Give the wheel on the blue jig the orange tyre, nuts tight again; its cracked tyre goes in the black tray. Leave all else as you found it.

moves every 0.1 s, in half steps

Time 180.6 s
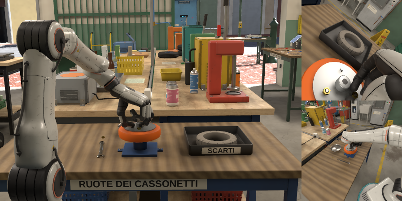C513 R486604581505600500600495508004t526549655i526587658m509561605r486557594l470556585e430512475

R503500448
R517498471
R535498495
R525498517
R503498531
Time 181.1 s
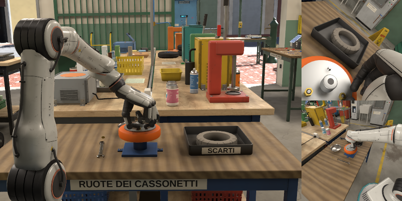C513 R491604576504600500600496507003t524549655i525585657m509561605r486557594l470556585e431511472

R493500538
R492500540t506499500
R478500533t510500500
R467502511t512504499
R478502483t503502500
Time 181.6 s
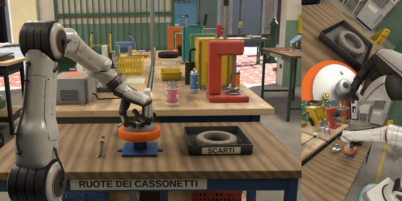C513 R487604583504600500600496508004t524548655i525585657m509561605r486557594l470556585e431512478

R498498466t500501500
R505498455t498500500
R504500446t498500500
R504498472
R512498497
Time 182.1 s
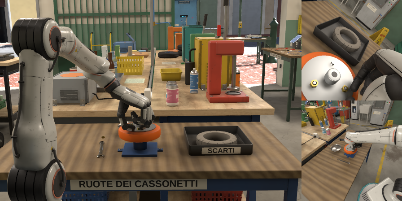C513 R487605574504600500600496508003t525549655i525585657m509561605r486557594l470556585e430511470

R510498505
hold
hold
hold
R508500495
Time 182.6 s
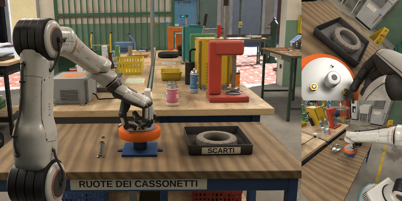C513 R488604575504600500600496507003t525549655i525585657m509561605r486557594l470556585e430511471

R516500495
R512498509
R504498528
R500500538
R498500542502498499500
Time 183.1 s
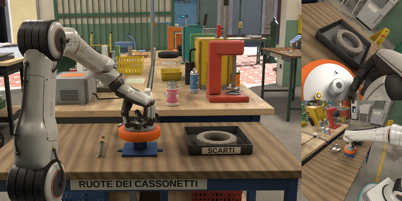C513 R490604580504600500600496508006t522546656i525585657m509561605r486557594l470556585e431512476

R489500523t504504499
R478500502
R480498479t501501500
R492498465t499500500
R501498460
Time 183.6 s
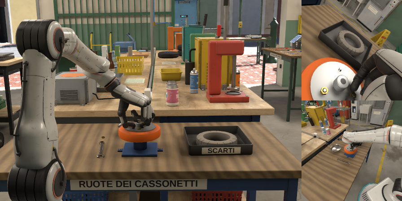C513 R487605579505600500600495508003t525549655i525586657m509561605r486557594l470556585e430512475

R503500451
R514498473
R525498494
R519498516
R507498531
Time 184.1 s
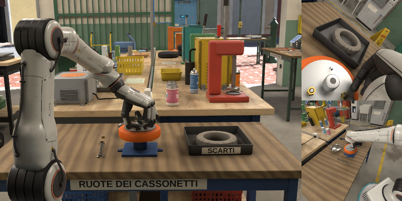C513 R490605577504600500600496508004t523548655i525585657m509561605r486557594l470556585e430511472

R500500538
R498498539t504502499
R489500523
R478500502t503504498
R480498479t500501500
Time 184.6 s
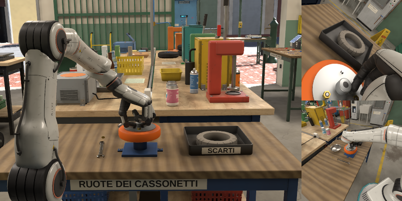C513 R487605583505600500600495508003t525549655i525585657m509561605r486557594l470556585e431512478

R492498465
R501500460
R501500457
R505498478
R511498498
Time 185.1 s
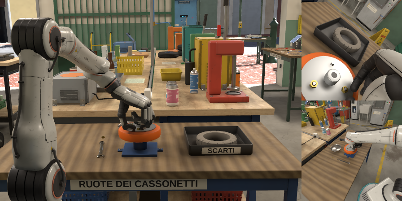C513 R487605575505600501600495508002t525549655i525585657m509561605r486557594l470556585e430511470

R509500504
hold
hold
hold
R502496511500468500500
R504494521500434500500
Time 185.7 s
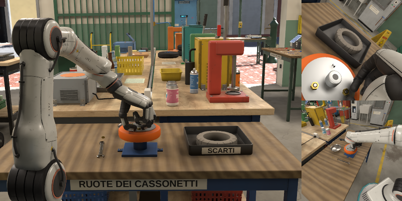C513 R488605576504600500599496511002t525549655i525585657m509561605r486557594l470556585e430511470

R504494514501424502500
R503496505503426501500
R503496501504436500500
R502496499504452500500
R502496499503472501500
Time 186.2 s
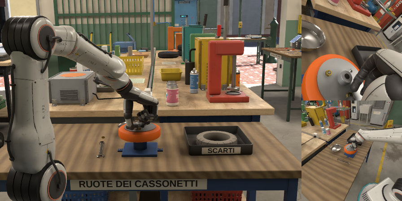C513 R489604579503600502570496571002t525549655i525585657m509561605r486557594l470556585e428509460

R502496499503490501500
hold
hold
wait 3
R499500498
hold
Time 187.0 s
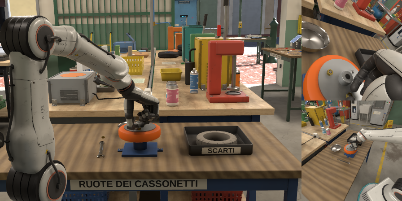C513 R489604579503600503567496574002t525549655i525585657m509561605r486557594l470556585e428509459

hold
Rt500501500i500498500
R501502497t500505500i501495500
hold
R499502498500502500500i501495500
R499500498500520500500t500499500i499500500
R499500498500540500500t501506496i501492496m500500498r500501498l500500499
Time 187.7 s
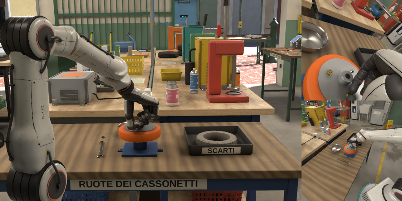C513 R489605579503600503569496572000t524553655i526581657m509561605r486557594l470556585e428509460

R499500498500552500500t502513493i503486492m500500496r500500496l500500496
R499500498500556500500t502512494i503487493m500499495r500500496
R497500499499562498500t502513494i502486493m500500495r500500496l501501496
R497500499497562499500t503514493i501486492m500500495r500500496l501501496
R497500499497548499500t504515492i502485492m500500496r499500496
